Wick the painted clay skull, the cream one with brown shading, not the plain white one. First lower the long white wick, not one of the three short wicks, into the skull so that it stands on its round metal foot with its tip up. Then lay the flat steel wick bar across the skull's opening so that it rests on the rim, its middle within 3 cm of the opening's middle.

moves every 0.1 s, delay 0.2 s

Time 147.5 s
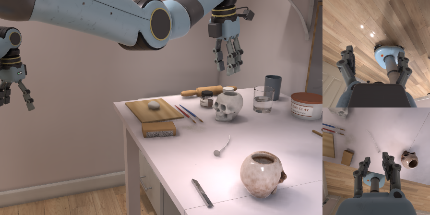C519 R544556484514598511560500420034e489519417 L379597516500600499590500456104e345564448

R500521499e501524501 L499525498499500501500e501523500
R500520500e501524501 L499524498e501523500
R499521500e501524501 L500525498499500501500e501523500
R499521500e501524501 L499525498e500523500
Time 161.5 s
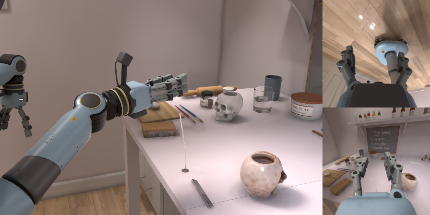C519 R507551448580486558559500419045e427579346 L376615510494599487590500456104e345570447

R500479500e500477499 L500478499e499476500
R500482500e500477499 L500482500e500476500
R500487500e500481498 L500488499e499481499
R500492500e500488499 L500492500e499488500
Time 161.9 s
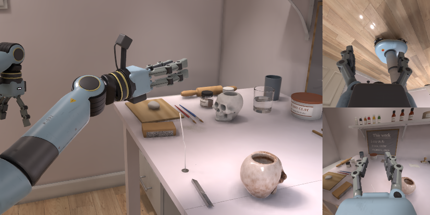C519 R507543448580486558559500419045e427572346 L376606510494599488590500456104e344562447

L500497499
hold
hold
hold
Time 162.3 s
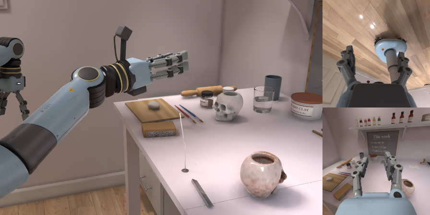C519 R507540448580486558559500419045e427567345 L376603510493599487590500456104e344557446

hold
R499506500497500503500
R499514501493501506500
R498521501490502509500
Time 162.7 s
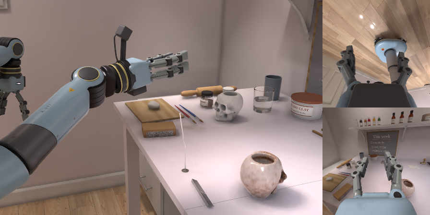C519 R507540448580486558559500419045e427567345 L376603510493599487590500456104e344557446

R498526502488502511497
R498529502487502513497
R498530502486502514500
R498530501485502514500
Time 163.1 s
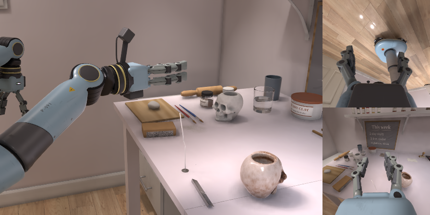C519 R506547448582502557557496418043e424567348 L376603510494599487590500456104e344557446

R498530501485502514500
R497530501486502514500
R497530502486503514500
R497530501486503514500
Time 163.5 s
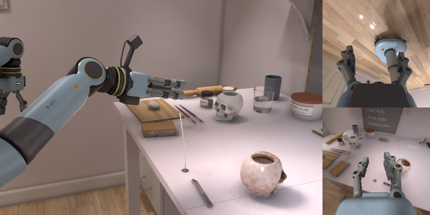C519 R506560449581529552556491418042e424567353 L376603510494599488590500456104e344557446

R498529501486502514500
R498528501486502514500
R499527501486502513500 L500499500
R501524502488502511500
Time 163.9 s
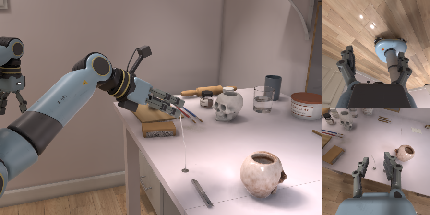C519 R505572450574552542556486418042e427567360 L376603510494599488590500456104e344557446

R505522502492502508500
R510521504496501505500
R513520506
R514517506
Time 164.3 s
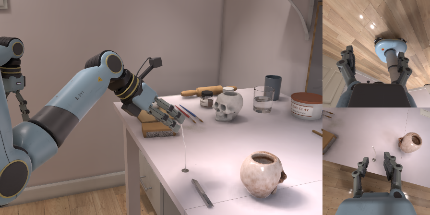C519 R506584451565570529556481420042e435567366 L376603510494599487590500456104e344557446

R512512505
R507506503
hold
hold
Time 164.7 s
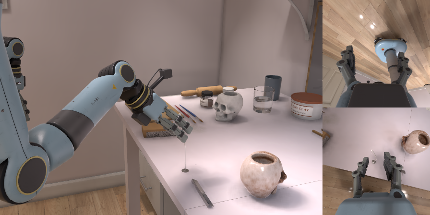C519 R510590453565571529557481420042e440567367 L376603510494599487590500456104e344557446

hold
R499500499500500500478
R499500499500500500460
R499500499500500500460
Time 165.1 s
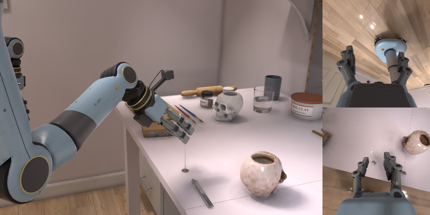C519 R511590453565571529557481420042e440567367 L376603510494599487590500456104e344557446

R499499500500500500465
hold
hold
R500500499
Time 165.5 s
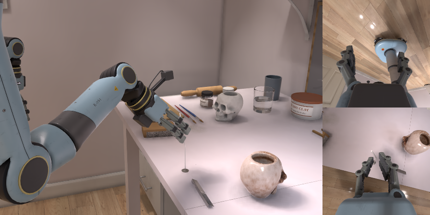C519 R511590453565571529557481420009e440567367 L376603510493599487590500456104e344557446

hold
hold
hold
R500488500
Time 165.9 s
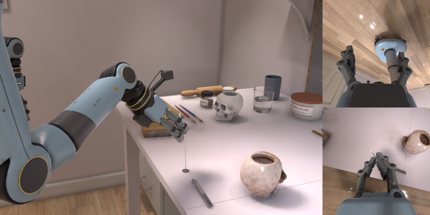C519 R510590453565571529557481420002e440567367 L376603510494599487590500456104e344557446

R500475500
R500460500
R502453499
R508449496
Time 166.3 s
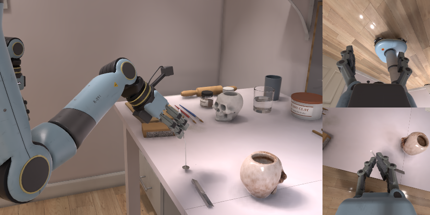C519 R510586453564571529557481420002e440567367 L376603510493599487590500456104e344557446

R517451490499501500500
R530461483500506500500
R541474476500512500500
R548487472500514499500
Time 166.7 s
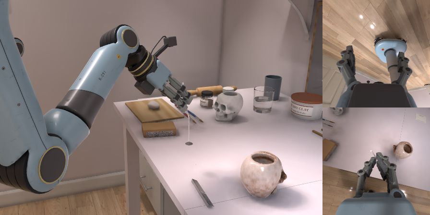C519 R513567451565571529557481420002e448565371 L375603510494599487590500456104e344557447

R549496471500513499500
R549501471500512500500
R548502471500512500500
R543502474500510500500
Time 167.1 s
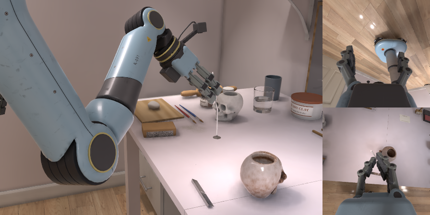C519 R533561440569570517541481411002e475558363 L376603510494599487590500456104e344557447

R536501478500509499500
R526500484500506499500
R518500489500504500500
R509500494500502500500
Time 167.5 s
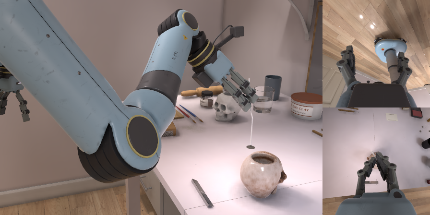C519 R548562431570571508530481406002e485551357 L376603510494599487590500456104e344557447

hold
hold
hold
R499500500
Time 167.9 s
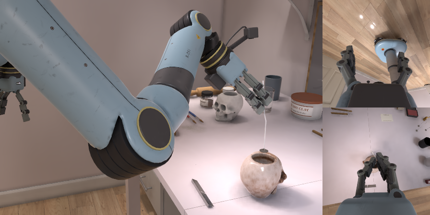C519 R553562428571570505526481405002e488549355 L376603510493599487590500456104e344557446

hold
R499500500
R499500501
hold
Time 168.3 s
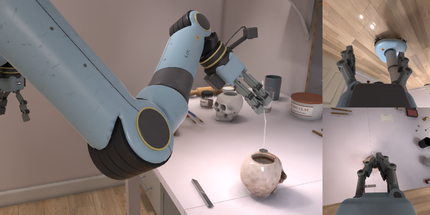C519 R553562428571570505526481405002e488549355 L376603510493599487590500456104e344557447

hold
hold
R499510500
R499521500
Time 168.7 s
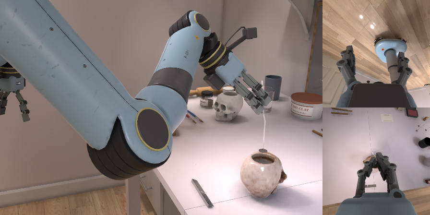C519 R553562429571570505526481405002e488549355 L376603510494599487590500456104e344557446

R499531500
R499533500500500500500
R499530500
R499523499
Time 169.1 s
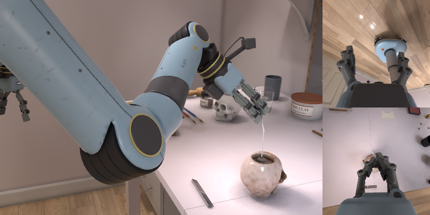C519 R553571429571570505526481405002e483553355 L376603510493599487590500456104e344557446

R500516500
R500512499
R500506500
R499502499500500500534
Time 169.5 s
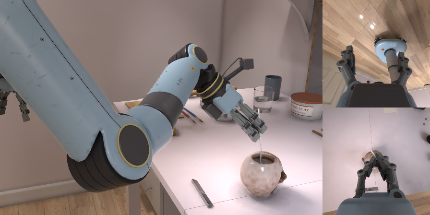C519 R553580429571571505526481405002e481554355 L376603510494599487590500456104e344557446

hold
hold
hold
R500500500
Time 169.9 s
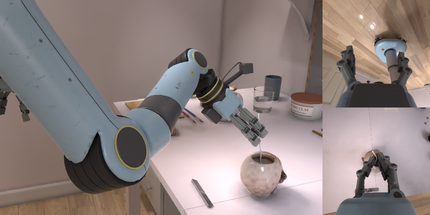C519 R553581429571570505526481405016e480555354 L376603510493599487590500456104e344557446

hold
hold
hold
hold
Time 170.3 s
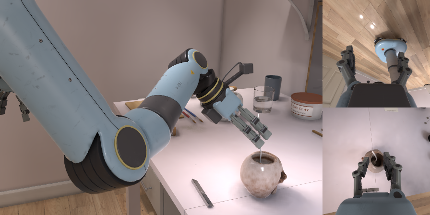C519 R553581429571570505526481405040e480555355 L376603510493599487590500456104e344557446

hold
R500499500
hold
hold
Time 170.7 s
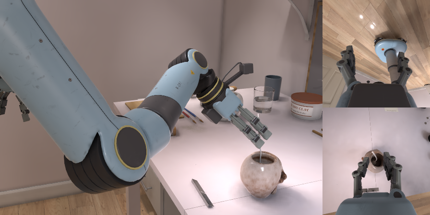C519 R553581429571570505526481405040e480555355 L376603510493599487590500456104e344557446

hold
hold
hold
hold
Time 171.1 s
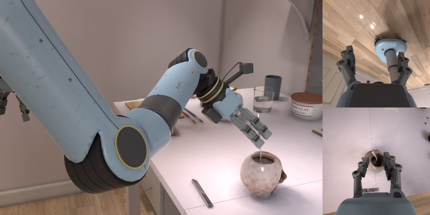C519 R553581429571570505526481405040e480555355 L376603510493599487590500456104e344557446

hold
hold
hold
R490490499
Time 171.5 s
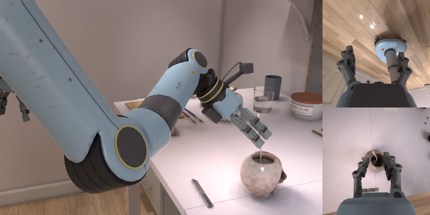C519 R553581429571570505526481405040e480555355 L376603510493599487590500456104e344557446

R481483498500500501504
R475488499499499506500
R476501500499498512505
R480514501499497517500
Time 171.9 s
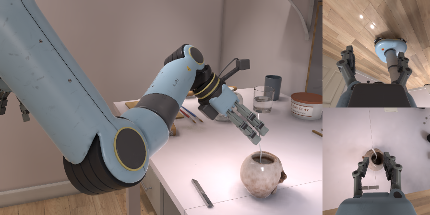C519 R549578428571571505526481405043e479555354 L376603510493599487590500456104e344557447

R483521501498497519505
R484525501498497520500
R484527501498497520504
R484534501499497519500
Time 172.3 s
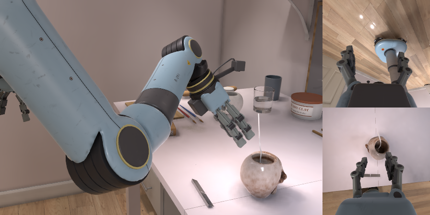C519 R541582428555583506532485407053e481554354 L376603510493599487590500456104e344557447

R484542500499497518500
R485546500499498516503
R489542500499498512500
R494533500500499507500
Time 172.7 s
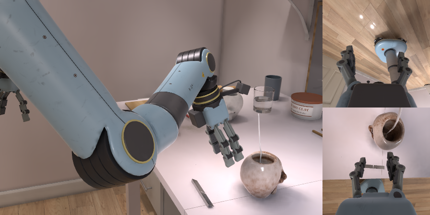C519 R535596429532595506539492408057e482553355 L376603510494599488590500456104e344557446

R497524500
R498512500500500500500
R499504500
hold
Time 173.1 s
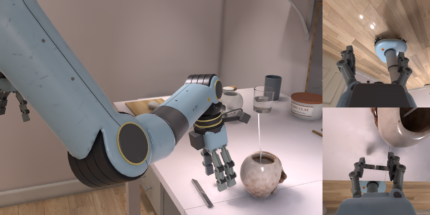C519 R532610429520598505541496409060e480555358 L376603510493599487590500456104e344557446

hold
R499508497
R497516495
R493517494
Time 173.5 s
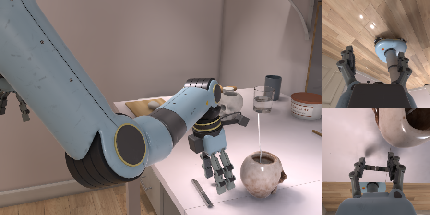C519 R531611429520598505541496409060e479555358 L376603510493599487590500456104e344557446

R489511495
R489506496500503500500
R489507495499507501500
R490507494499511502500
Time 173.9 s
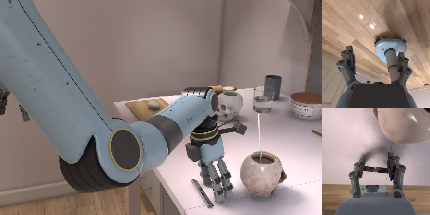C519 R530616428521598506541496409060e477556356 L376603510494599487590500456104e344557447

R489507493499513502500
R489507493499516501500
R488507493499518501500
R488507494499519502500
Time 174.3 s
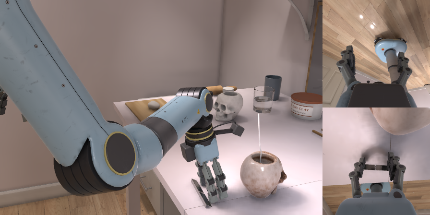C519 R527616426522598503528497404060e475558356 L375603510494599487590500456104e344557446

R487507495499520502500
R487506496499520502500
R486506496499520502500
R486506497500519501500
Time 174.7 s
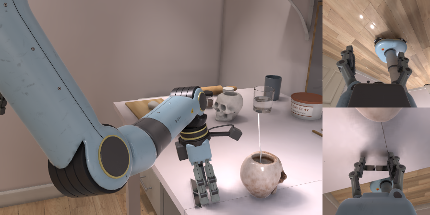C519 R524616425522598497502497400060e473559357 L376603510493599488590500456104e344557446

R486506498500519501500
R487506499499519501500
R487506500499520502500
R487506501500520502500
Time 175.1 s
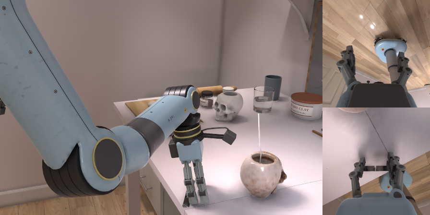C519 R520616424521598493480497402059e471560359 L375603510494599488590500456104e344557446

R487506501500519502500
R487506502500517502500
R489506503500516501500
R490506503500513501500
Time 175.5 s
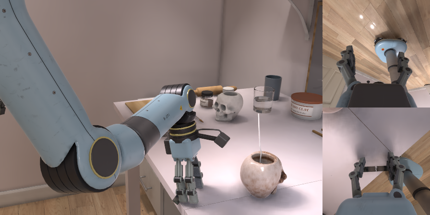C519 R517616424518598488455497411060e469560362 L376603510494599488590500456104e344557446

R492506502500511502500
R493506501499508502500
R494505501499505502500
R495505500
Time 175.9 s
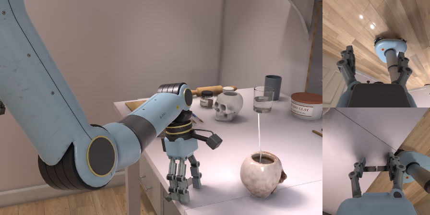C519 R514616425516598485439498421060e467561364 L375603510494599488590500456104e344557446

hold
hold
R498493497
R499482496500499502497
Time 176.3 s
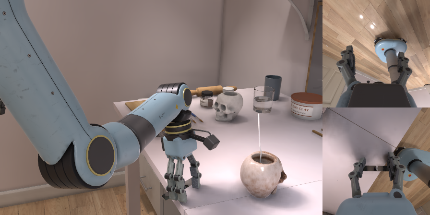C519 R514616426515598485435498424060e467561365 L375603510494599488590500456104e344557446

R500475494504499498500
R496479493509499493496
R491487493519499486500
R487493494527498480497
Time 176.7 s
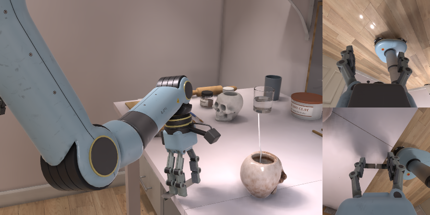C519 R513611425515598487436500423058e469561362 L376603510494599487590500456104e344557447

R484497493532497477500
R482497493533497476497
R481497493534497476500
R481495493533497476497
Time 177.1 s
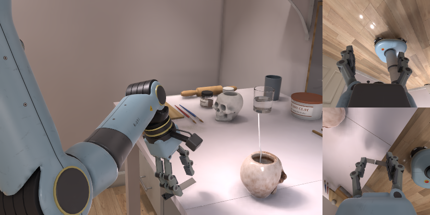C519 R509607422538591518442539428053e460562338 L376603510494599487590500456104e344557447

R483495493527497480500
R486496495521498484500
R489497496518498487500
R490498496517498488500
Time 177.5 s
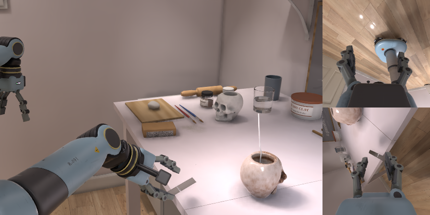C519 R502605419561560552462580453047e440557316 L375603510494599487590500456104e344557447

R491498496515498489500
R493499497513499490497
R495500498512499490500
R495500498512499491500
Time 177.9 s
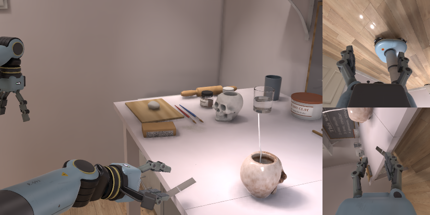C519 R498604417568533565480594474047e429555313 L376603510494599487590500456104e344557447

R494500499513499491500
R494505499512499492500
R493513500510499492500
R495519501507499495500
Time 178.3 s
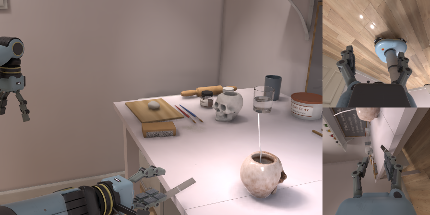C519 R496605416571516569490599487044e427556314 L376603510494599487590500456104e344557446

R499519503
R502513502501499500500
R501506501
hold
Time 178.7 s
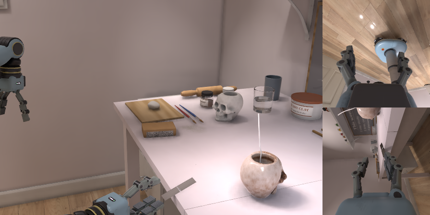C519 R494611417570503571498600498044e426560321 L376603510494599488590500456104e344557446

hold
hold
R505505503500501500500
R509509507
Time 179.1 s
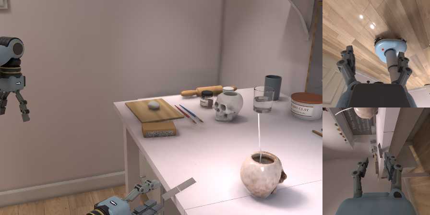C519 R495613417570503571497600498044e427560322 L376603510494599487590500456104e344557446

R512510510500501500500
R511508510499501500500
R510505509
R508502508500501500500
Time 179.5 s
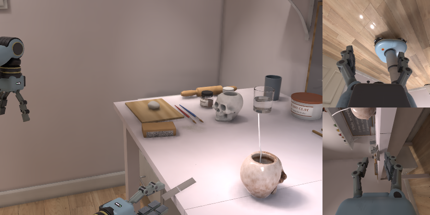C519 R498616420571503570498600498044e430562327 L376603510494599487590500456104e344557446

R505500504
hold
hold
hold
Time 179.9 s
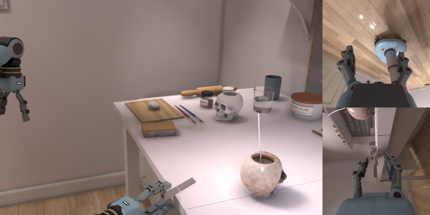C519 R501617423572503570498600498044e432563330 L376603510493599487590500456104e344557446

hold
R500500500500500500460
R500500500500500500460
R500500500500500500460
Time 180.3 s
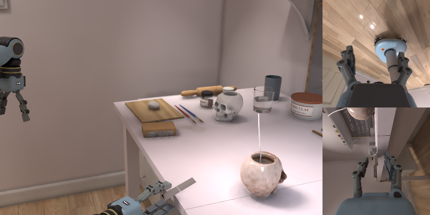C519 R501617422572503570498600498044e432563330 L376603510494599487590500456104e344557446

R500499500500500500464
hold
hold
hold
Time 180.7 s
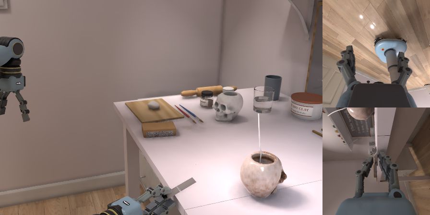C519 R501617422572503570498600498009e432563330 L376603510493599487590500456104e344557446

R500500500
hold
hold
R500487500
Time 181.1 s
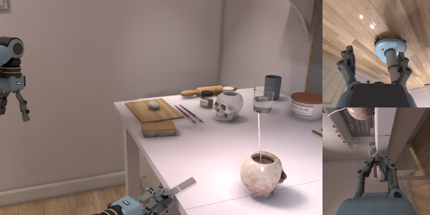C519 R501617422572503570498600498008e432563330 L376603510494599487590500456104e344557446

R501473499
R507460496500501500500
R516456491500503500500
R530460485500507500500
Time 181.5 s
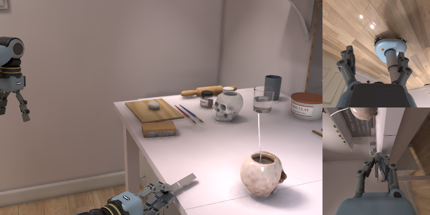C519 R501610422572504570497600497008e431561324 L376603510494599487590500456104e344557447

R540468480500510500500
R547474477500512499500
R548477476500512499500
R548480479500512500500
